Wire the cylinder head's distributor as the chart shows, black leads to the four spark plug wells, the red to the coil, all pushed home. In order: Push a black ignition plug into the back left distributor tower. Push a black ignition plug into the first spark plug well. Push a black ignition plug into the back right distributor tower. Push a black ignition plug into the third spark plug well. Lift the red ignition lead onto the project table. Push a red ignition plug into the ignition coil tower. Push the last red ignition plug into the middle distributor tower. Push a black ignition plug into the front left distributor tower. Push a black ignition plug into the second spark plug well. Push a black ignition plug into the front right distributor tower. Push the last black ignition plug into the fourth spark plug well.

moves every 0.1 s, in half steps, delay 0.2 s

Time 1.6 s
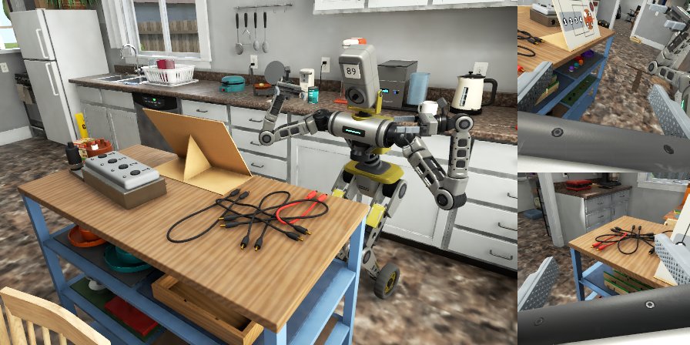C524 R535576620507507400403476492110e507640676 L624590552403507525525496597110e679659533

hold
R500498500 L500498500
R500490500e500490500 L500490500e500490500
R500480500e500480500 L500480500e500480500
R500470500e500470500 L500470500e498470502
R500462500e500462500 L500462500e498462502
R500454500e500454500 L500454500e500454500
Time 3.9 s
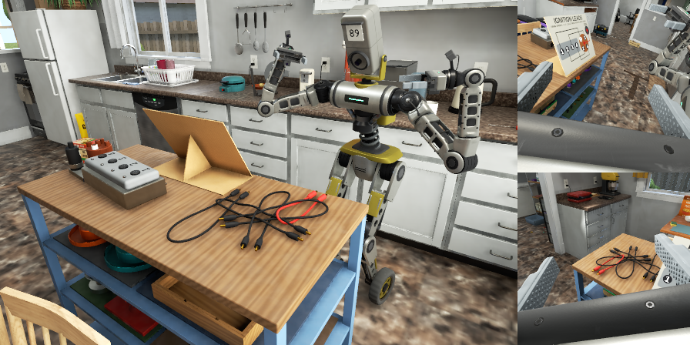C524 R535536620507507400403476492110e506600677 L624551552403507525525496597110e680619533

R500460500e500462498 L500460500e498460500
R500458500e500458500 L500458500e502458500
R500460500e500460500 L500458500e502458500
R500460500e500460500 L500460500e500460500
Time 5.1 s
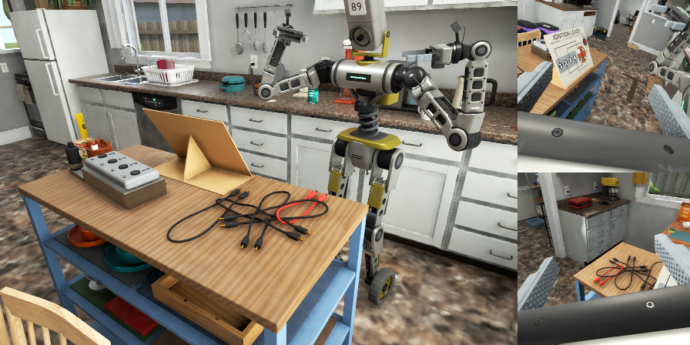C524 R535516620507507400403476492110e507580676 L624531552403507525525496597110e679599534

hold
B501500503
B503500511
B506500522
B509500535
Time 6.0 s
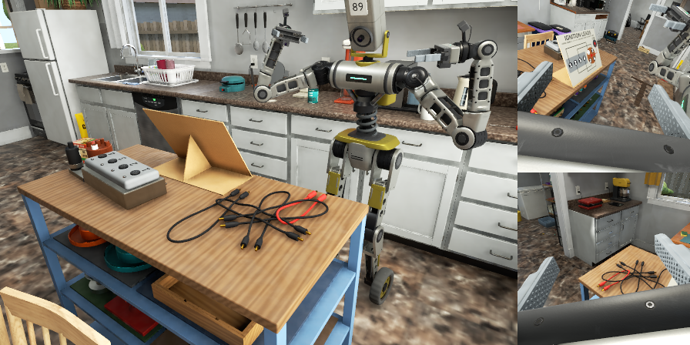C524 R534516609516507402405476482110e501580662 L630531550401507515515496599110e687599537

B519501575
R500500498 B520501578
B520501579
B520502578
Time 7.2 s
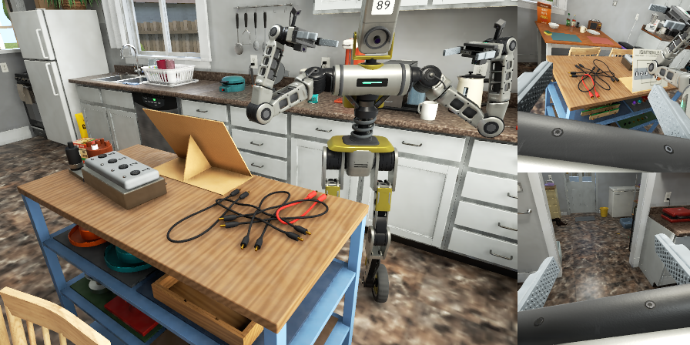C524 R558516543570507429432476431110e500580568 L670531550410507457456496590110e724599571

L500500500 B505500496
R498500502 B515500479
L498500496 B528499461
R497502492 B539498447
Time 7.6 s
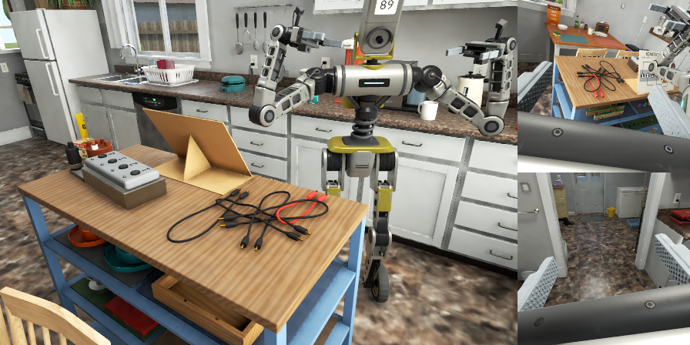C524 R561516539572507431434476429110e502580562 L672531550412507453453496588110e725599572

R495502494 L495500492 B547497438
B550497433
B549497434
B544498439
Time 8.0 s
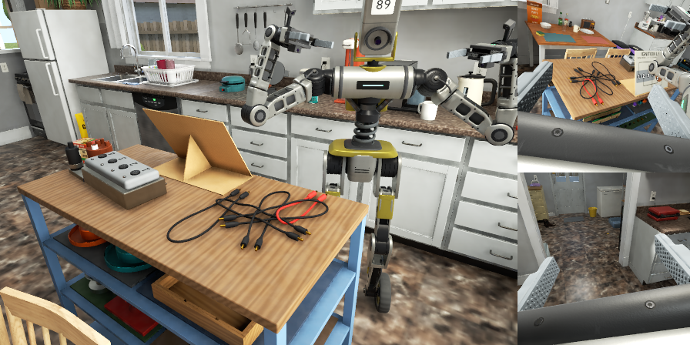C524 R548516533561507421424476439110e493580564 L660531527406507467466496594110e716599542

B537498450
B526499464
L502500504 B513500481
R504498504
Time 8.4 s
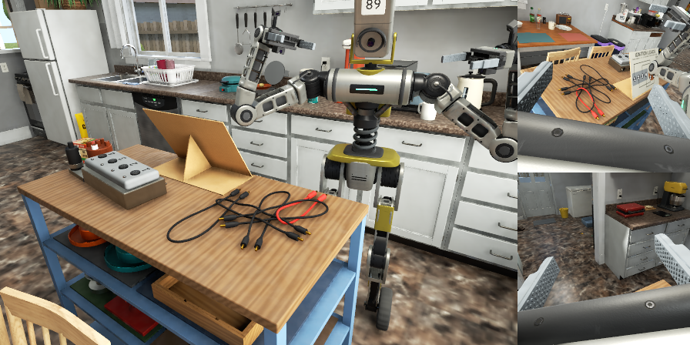C524 R531516527546507412415476454110e483580568 L640531500401507484484496599110e698599505

L507500505
hold
hold
hold
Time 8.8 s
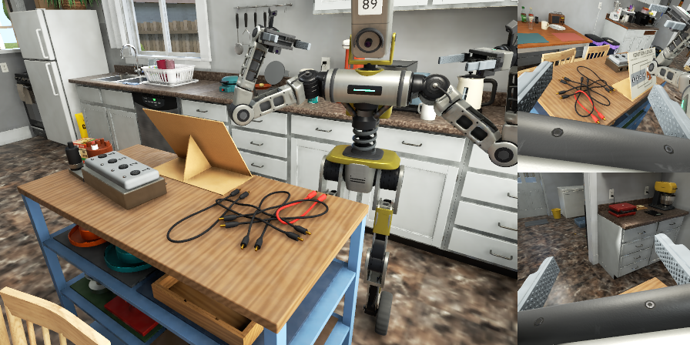C524 R528516527543507410413476456110e481580569 L636531497401507488487496599110e694599499

hold
hold
Le489500489
Le469498471
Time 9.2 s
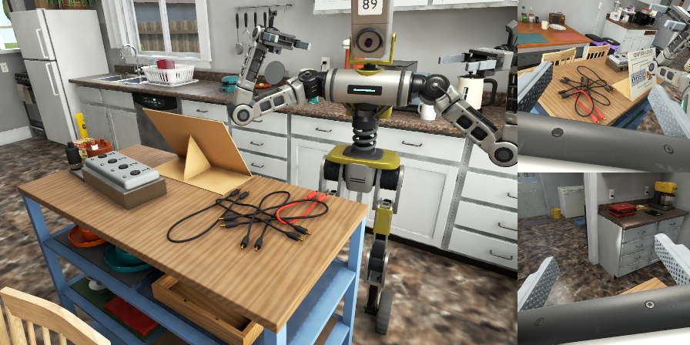C524 R528516527543507410413476456110e481580569 L636531497401507487487496599110e694599500

Le454496460
Le450492456
Le448488456
Le446484457
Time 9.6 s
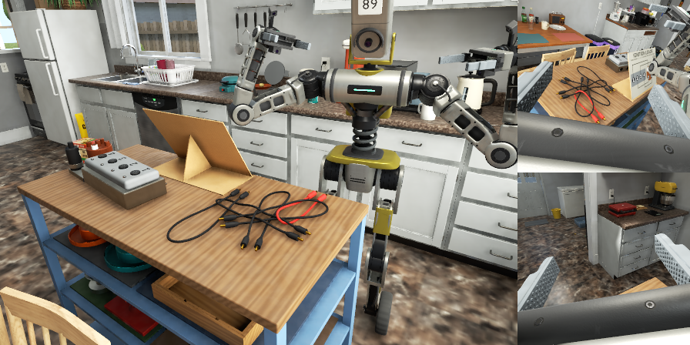C524 R528516527543507410413476457110e481580569 L636531497401507488487496599110e689599494

Le444480459
Le451482466
hold
hold
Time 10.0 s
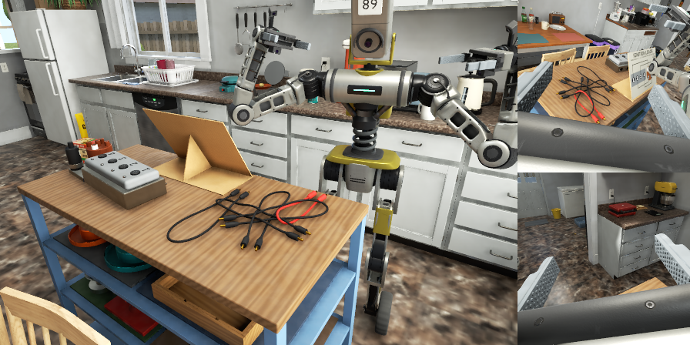C524 R528516527543507410413476457110e481580569 L636531497401507488487496599110e677596485

hold
R499510492504496504478 L493504495502498498494
R496524482508490505460 L485508489503494494487e519506510
R493542468513480511460 L474512480505490488500e538506519
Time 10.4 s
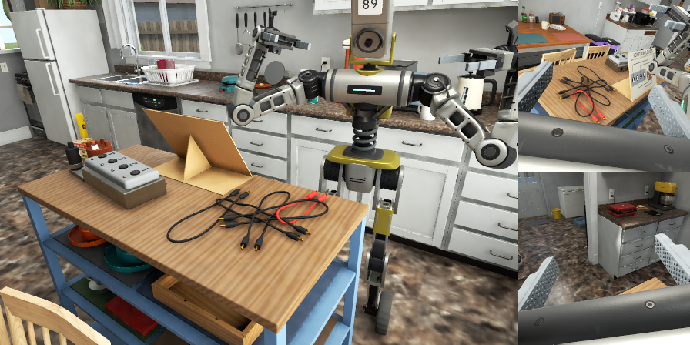C524 R528516527543507410413476456110e481580569 L636531497401507487487496599108e674594483

R492558457518472517460 L465518473507486483493e550502526
R489574447524466520500 L457524466510484481500e565494534
R487584441528460524460e507512493 L450528462512480477493e565480526
R484588437530458525460e495494508 L448528460512478475500e553462511
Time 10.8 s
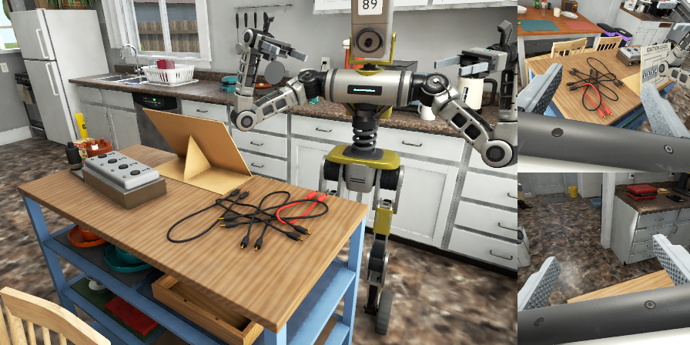C524 R527526519556522420425474440090e484585566 L630534492404518480478493597090e681595487

R482588437529458528463e487476509 L448526460512478477494
R481588439525458532500e486460497 L448528460512480477500
R481588441519454536500e488448483 L450528460512480477493
R477588440514452543500e495440468 L450526460512478477500
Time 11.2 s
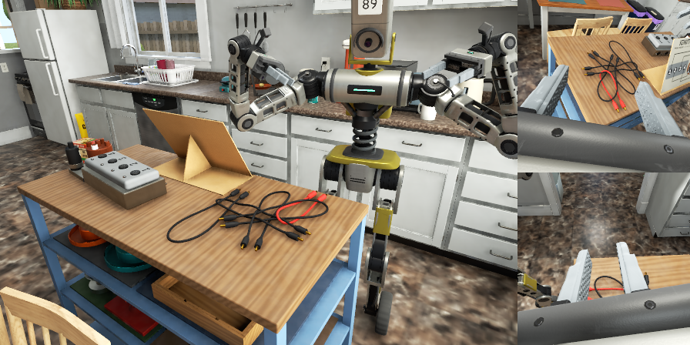C524 R523545506571549448453477415030e484584566 L619540483413537468462490592077e693588490

R473588440510450549500e504436453 L450526460512478475493
R472588438507446552500e511428447 L452526460512478477500e458442456
R470586436505446554500e519426442 L450526460512478477493
R468584437501446554500e527430441 L450524462512478475500e425458450
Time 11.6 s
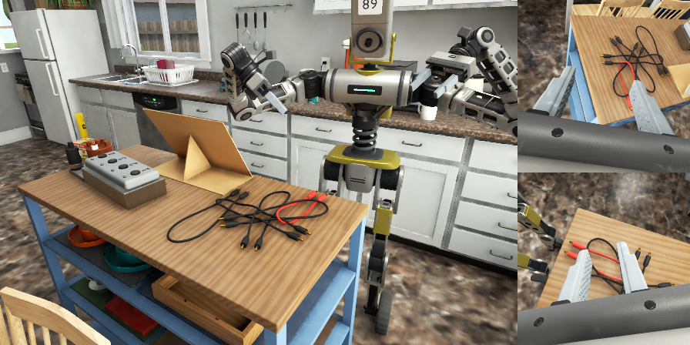C524 R519564493564575480495478402030e483572560 L608547475427555460447490584063e695573486

R466584435497446554500e535436445 L449524464512480475494e432448462
R464582429488446551500e536452451 L451524464512480475500e445444471
R465578427478446548500e532482457 L453524464512478477500e446442479
R467578423470446547500e525504470 L457522468510480479500e448452483
